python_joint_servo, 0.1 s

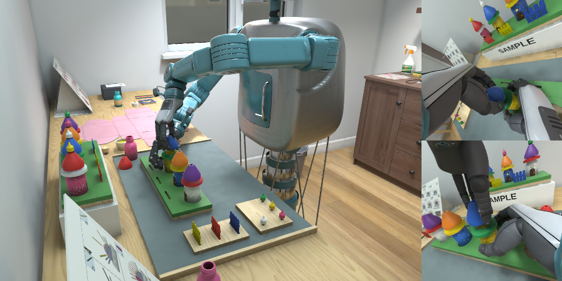R joints 42 22 -66 96 14 -28 99, 494 84 62, 0 86 -50, 100 0 0, 50, tips 15 14 124, 21 79 126, 4 79 125. L joints 102 8 -110 92 71 -102 132, 496 83 127, -7 9 -99, -65 -76 -2, 40, tips 16 -18 124, 21 -72 125, 5 -74 125. Torso joints 296. Base. Camera 753 1011 520, -37 -85 -37, -92 40 -1
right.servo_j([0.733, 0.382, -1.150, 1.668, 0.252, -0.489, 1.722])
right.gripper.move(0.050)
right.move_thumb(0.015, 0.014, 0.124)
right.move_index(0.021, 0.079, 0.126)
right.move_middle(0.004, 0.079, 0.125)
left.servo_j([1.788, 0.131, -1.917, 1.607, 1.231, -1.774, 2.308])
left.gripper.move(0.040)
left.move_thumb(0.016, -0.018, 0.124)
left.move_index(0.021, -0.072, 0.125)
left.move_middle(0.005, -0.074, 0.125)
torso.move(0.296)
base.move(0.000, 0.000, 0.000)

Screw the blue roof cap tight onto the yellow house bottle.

left.servo_j([1.787, 0.134, -1.919, 1.611, 1.226, -1.771, 2.314])
left.gripper.move(0.025)
left.move_thumb(0.017, -0.043, 0.118)
left.move_index(0.020, -0.057, 0.122)
left.move_middle(0.005, -0.065, 0.122)
